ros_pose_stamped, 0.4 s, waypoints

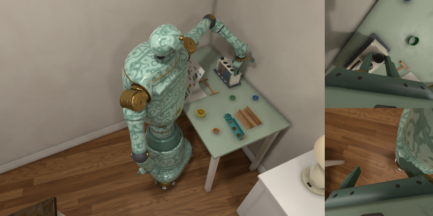R 22 -298 480, -41 -5 -91, 20 97 -15, 110. L 297 584 889, 0 1 -100, -3 -100 -1, 37. Base. Camera 602 -669 1956, -42 49 -77, 82 57 -8
right_pose: {position: {x: 0.0221, y: -0.2983, z: 0.4800}, orientation: {x: -0.113, y: -0.971, z: 0.051, w: 0.203}}
right_gripper: {position: 0.1100}
left_pose: {position: {x: 0.2969, y: 0.5838, z: 0.8892}, orientation: {x: -1.000, y: 0.015, z: -0.001, w: 0.006}}
left_gripper: {position: 0.0372}
base: {forward: 0.0000, left: 0.0000, turn_left: 0.000}

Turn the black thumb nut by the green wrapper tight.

right_pose: {position: {x: 0.0217, y: -0.2983, z: 0.4805}, orientation: {x: -0.113, y: -0.971, z: 0.051, w: 0.203}}
left_pose: {position: {x: 0.2971, y: 0.5843, z: 0.8890}, orientation: {x: -0.903, y: -0.429, z: -0.004, w: 0.002}}
base: {forward: 0.0000, left: 0.0000, turn_left: -0.001}
